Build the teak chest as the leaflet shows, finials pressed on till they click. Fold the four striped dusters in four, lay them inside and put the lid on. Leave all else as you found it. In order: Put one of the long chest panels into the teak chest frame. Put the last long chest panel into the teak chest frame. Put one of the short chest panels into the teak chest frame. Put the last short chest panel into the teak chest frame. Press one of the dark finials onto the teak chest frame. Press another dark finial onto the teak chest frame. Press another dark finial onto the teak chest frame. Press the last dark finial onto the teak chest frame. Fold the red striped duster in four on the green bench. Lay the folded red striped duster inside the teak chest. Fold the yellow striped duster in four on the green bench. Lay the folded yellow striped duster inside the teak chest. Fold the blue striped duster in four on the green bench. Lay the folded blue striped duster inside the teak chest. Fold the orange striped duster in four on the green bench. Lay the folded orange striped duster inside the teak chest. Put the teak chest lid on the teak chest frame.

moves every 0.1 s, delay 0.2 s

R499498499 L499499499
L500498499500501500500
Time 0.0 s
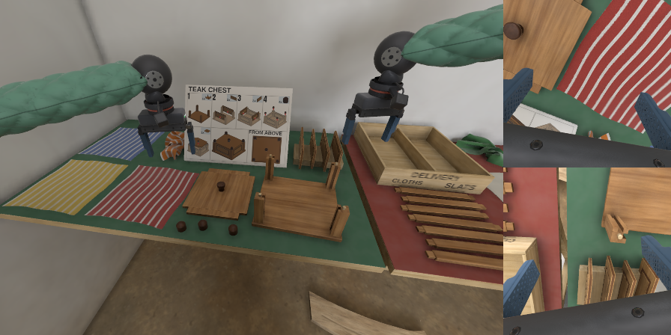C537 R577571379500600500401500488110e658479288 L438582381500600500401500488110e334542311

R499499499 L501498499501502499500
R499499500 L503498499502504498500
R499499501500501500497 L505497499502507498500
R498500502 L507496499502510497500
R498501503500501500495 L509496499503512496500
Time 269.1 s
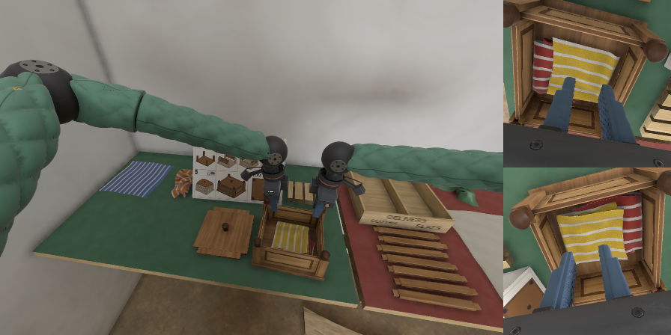C537 R549630366490599502479500402026e667558311 L517630373510599498522500598026e396527349

L499498498
L498498498
L495498500500499500500
R498499499500501499500 L490498502500497500504e499502500
R497499499 L483498504500495501500e494499498
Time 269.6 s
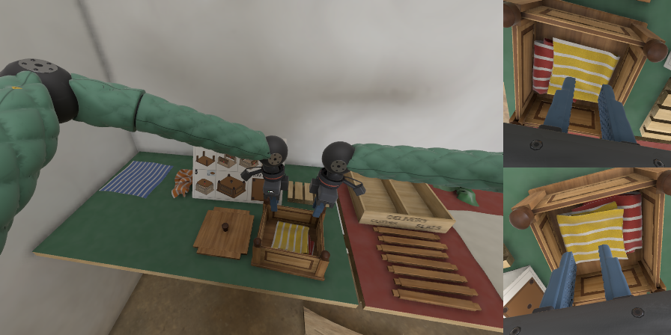C537 R549630366489599502479500402026e667558311 L516630373510599498521500598026e396526349

R497498500500501500500 L477498505500493501506e488500496
R496498500500502500500 L469498507500491501500e483501494
R495498500500503500500 L462496510500489502506
R495498500500503500500 L456496512500487503500
R495499501500503499503 L453497512500486503507e475499489
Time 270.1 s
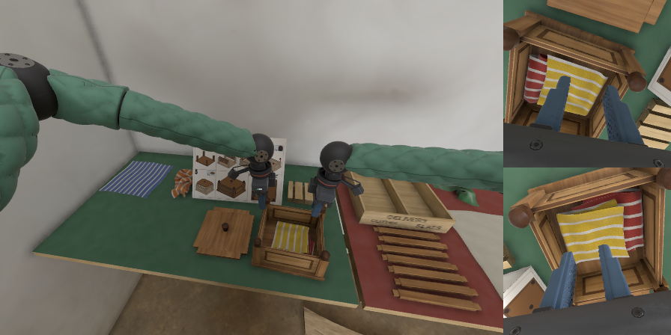C537 R548630367490599502475499403026e666558313 L502629377508600499507500600042e386523344

R494499501500503499500 L451496513500485503500e473497487
R493498501500504500500 L452496512500485503507e475498487
R493498502500504500500 L451497513500485503500e476500487
R492498502500504499500 L451496514500485503506e477500487
R491498502500505499500 L451499514500485502500e477503487
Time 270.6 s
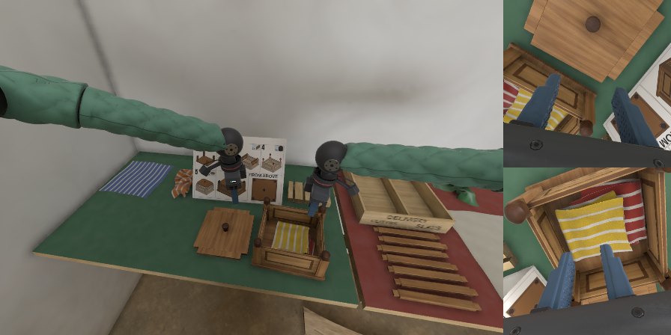C537 R545630368491600502469499405029e664559316 L477628385503600500479500598056e370520336

R491498502500506499500 L453501514500486502505e479505488
R490498502499506500503 L452503516500485501500e481507489
R489498502499506500500 L453505517500486501505e482509490
R489499502500507499500 L453506517500486500500e482511490
R490499503500507499500 L455507517500486500505e484512491
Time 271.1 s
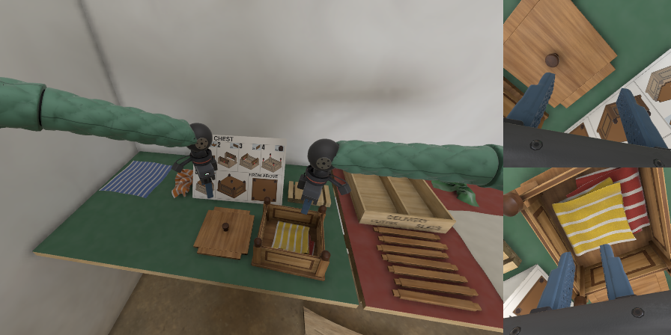C537 R540630370492600502459499409032e661559321 L451630394500600500453500588072e356521327

R489498503500506499500 L454507517500486500500e486512492
R489498503500507499500 L453507517500485500505e487511492
R489498503499507500500 L454507517501485500500
R489498502499506500504e487499514 L455508517501486501505
R489498502500507499500 L453508517500486501500
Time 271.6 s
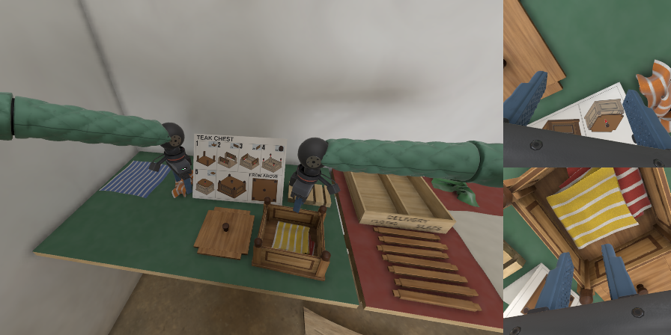C537 R535630372494600502447499415032e656560327 L427634404501600500431500572082e347524320

R489498503500507499500 L455507517500486500506e494513498
R488498503500507499500 L453507518501485500500e491522497
R489498503500507499500 L453506518501486500505e490527496
R489499503500506499500 L454508516500486500500e494526499
R489498503499506500503 L455506517500486500505e499517502
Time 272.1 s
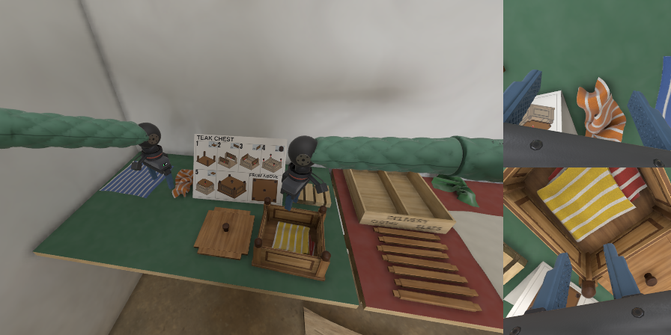C537 R530629374496600502436499423036e651559332 L401639414500600500414500551098e339532314

R490498503499507500500 L455507517501486500500e502514505
R490498503500507500504 L455507518501486501505
R490498503500507499500 L457509517500488501500
R490498503500507499500 L456511517500489500500
R489498503500506499500 L458515516501493500500e509521512
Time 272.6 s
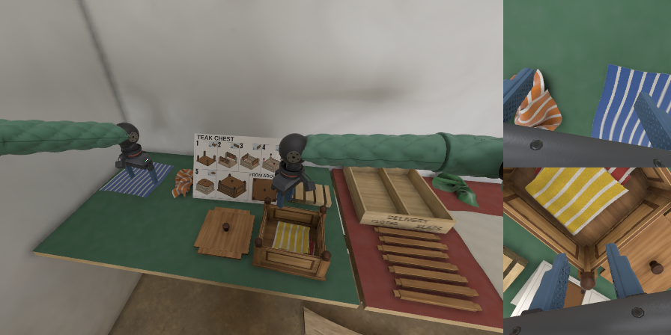C537 R524629376497600502427499432040e645559338 L377644424500600500404500527108e337539313

R490498503500506500500 L460519516501496500500e513522516
R490498503499507500500 L461521517e516527519
R491499502499507500503 L462522516e517529519
R492499502500506499500 L466521514
R492498502500505499504 L470519512
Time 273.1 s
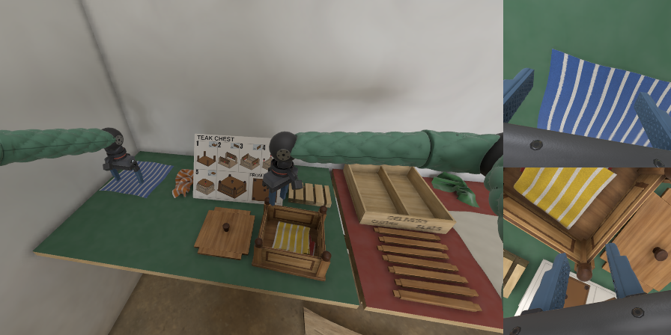C537 R518629378498600501419499441040e640560342 L355656434501600500402501519108e340549317

R492498502500505500500 L475515510
R494499501500505500500 L482513507
R495499501500505500500 L491512504
R495498501500504500500 L496512501
R495498501500503500500 L499513499
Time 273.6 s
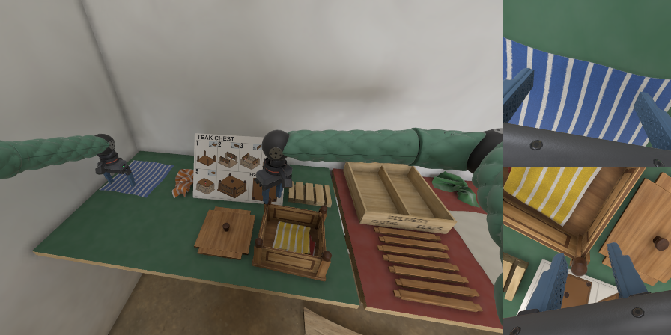C537 R514629380499600501414500450044e636560345 L343665439501600500402501520108e345559321

R495499501500503500503 L500513499
R497499501499503500500 L501511499
R498499500499503500500 L502507499e517514513
R498499500500502500500 L502504499500500501500
R498499500 L501503499
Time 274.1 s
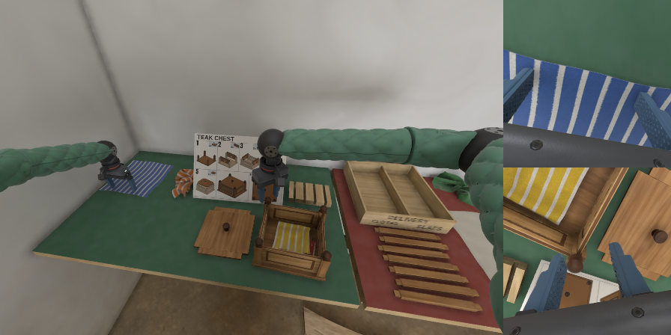C537 R512629381500600500411500455047e633560347 L342673439501600500402501520108e347564322

R499499499500501500500 L500504498
R500498499 L500503499
L501501499
L501500498
hold
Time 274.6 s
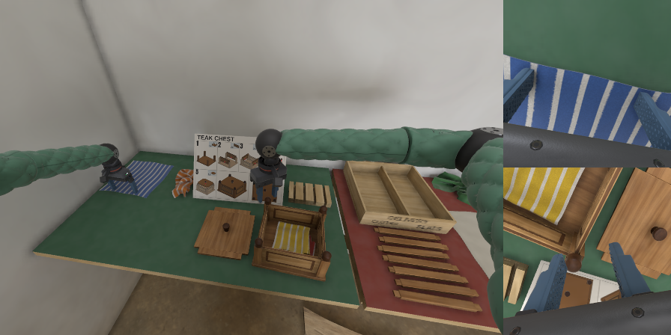C537 R511629381500600500410500456047e632561348 L342675440500600500402500520108e348565323

hold
R500499499
hold
R501499499
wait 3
L501500497
L501500494
L501500491
L500500489
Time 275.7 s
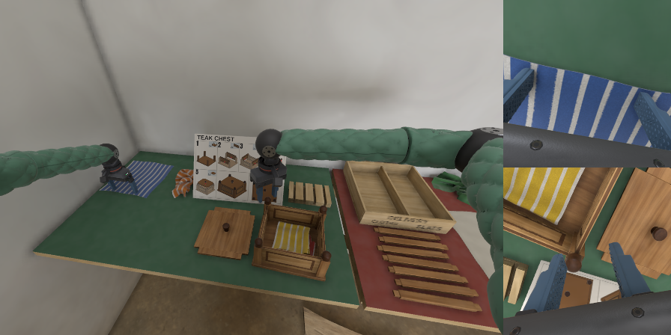C537 R511629381500600500410500456047e632561348 L342675439500600500402500520108e347565322

L500500488
L500500486
L500500486
L500500486
L500500486
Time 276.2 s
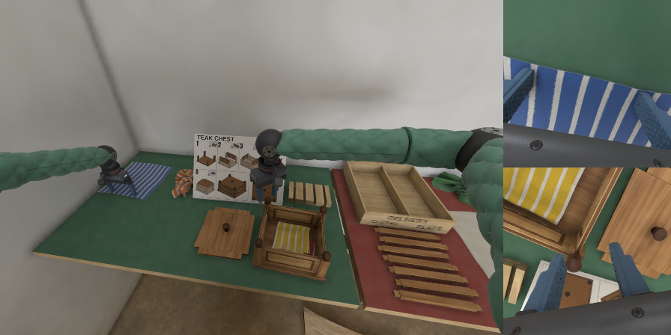C537 R511629381500600500410500456047e632561348 L342675435500600501402500520108e343563319

L499500486e502502501
L500500486
L501500486
L500500487
L500500488
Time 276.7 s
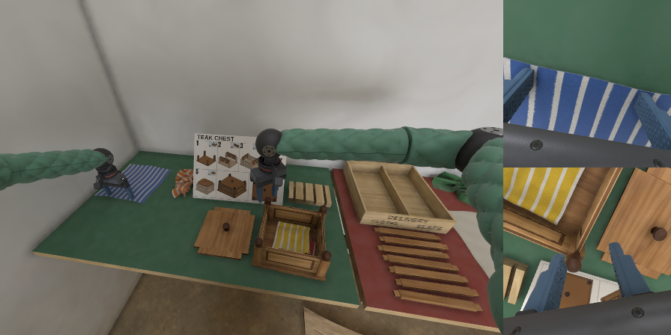C537 R511629381500600500410500456047e632560348 L342675429500600501402500520108e338559314

L500500491
L500500493
hold
hold
hold
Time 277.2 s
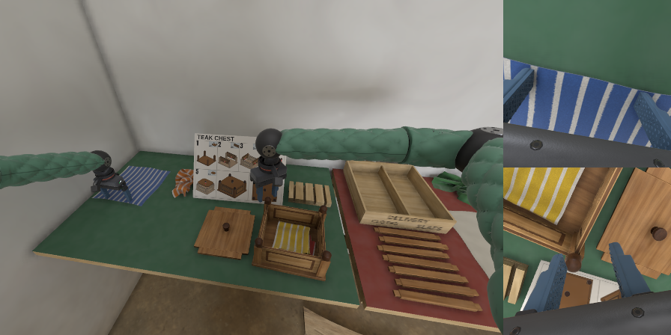C537 R511629381500600500410500456047e632561348 L342675425500600501402500520108e336559311

L500500495
R501499499 L500500493
L500500490
L501500489
L501500487
L501500486
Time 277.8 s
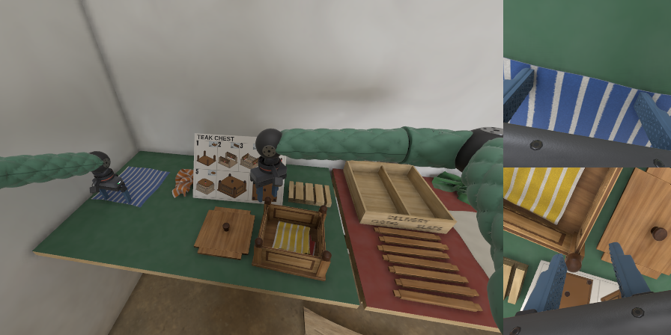C537 R511629381500600500410500456047e632561348 L341675423500600501402500520108e334558309

L501500484
L501500483e499502498
L501500483e500500500
L500500483
L500500483
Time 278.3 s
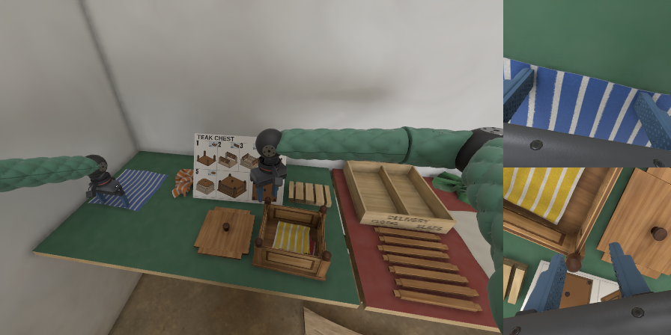C537 R511629381500600500410500456047e632561348 L342675416500600501402500520108e329555304

L500500483
L501501483
L501501483
L501501482
L500501482
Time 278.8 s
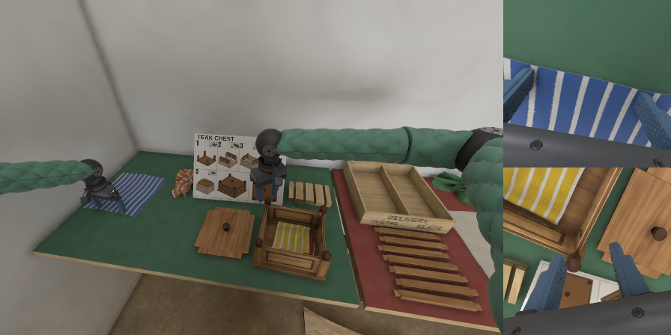C537 R511629381500600500410500456047e632561348 L342675409500600501402500520108e325554298

L500501482e496511493
L500501483e496513493
L500501483
L501501484
L501501485
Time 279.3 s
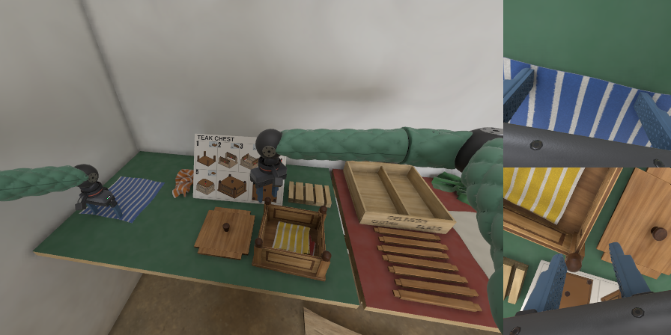C537 R511629381500600500410500456047e632561348 L341675401500600501402500520108e320555291

L501501488
L501501490
L500501492
hold
hold
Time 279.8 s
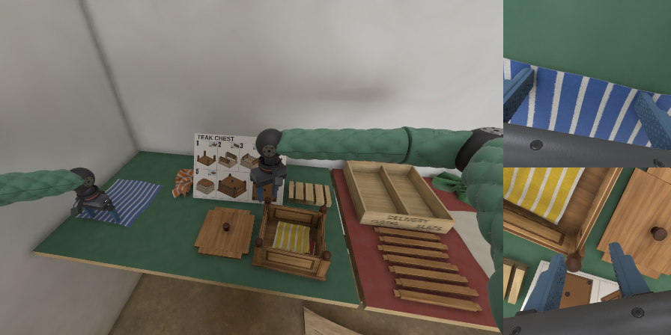C537 R511629382500600500410500456047e632561348 L341675396500600501402500520108e318555287

hold
L501501494
L501501492
L501501490
L502501489
L502501487
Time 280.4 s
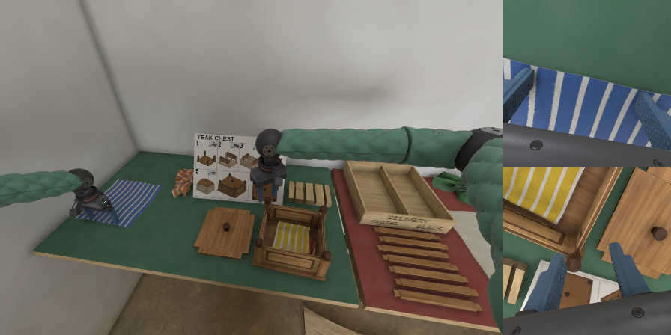C537 R511629381500600500410500456047e632561348 L341675394500600501402500520108e317555286

L503501485
L503501484
L503501483e500500500
L503501483
L503501483
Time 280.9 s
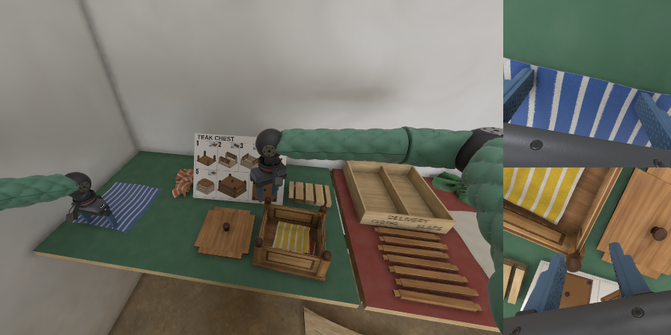C537 R511629382500600500410500456047e632561348 L342675389500600501402500520108e315554281

L504501483
L505501484
L506501484
L507501485
L509501486
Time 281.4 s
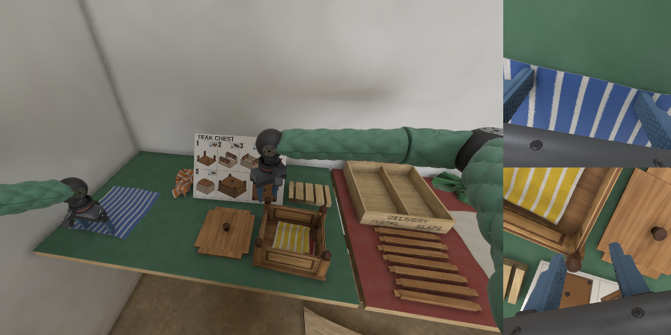C537 R511629382500600500410500456047e632561348 L344675381500600501402500519108e312553276

L510501487
L511501487
L512501487
L513501488e501508502
L513501489e501511502
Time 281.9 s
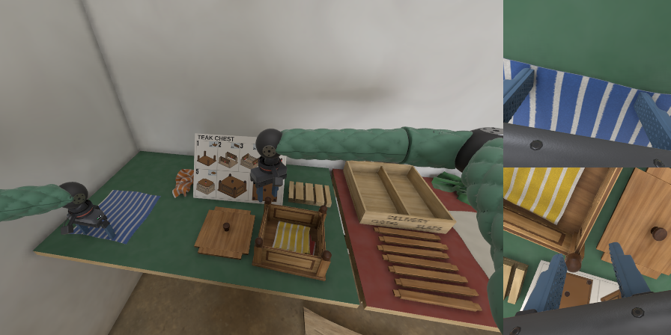C537 R511629382500600500410500456047e632561348 L348675376500600501402500519108e311553272

L513501489
L514501489
L514501489
L514501489
L513501489
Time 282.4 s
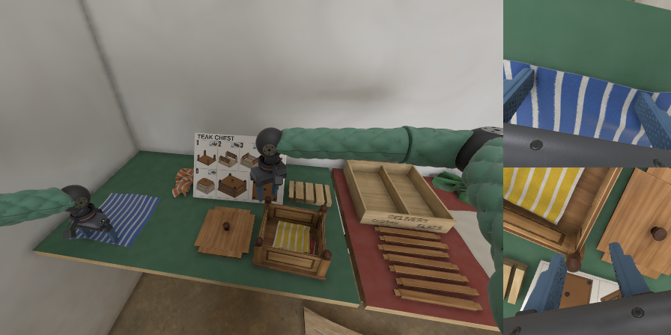C537 R511628382500600500410500456047e632560348 L354674371500600501402500519108e310555270

L513501490
L511501491
L509501492
L507501494
L506501495
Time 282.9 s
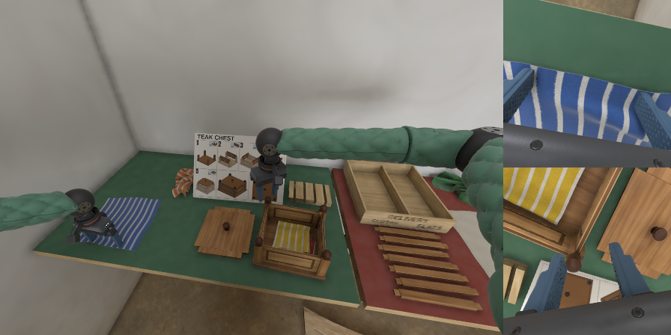C537 R511628382500600500410500456047e632560348 L360674367500600501402500519108e309555268

L505501496
hold
hold
L502497497
L502492497
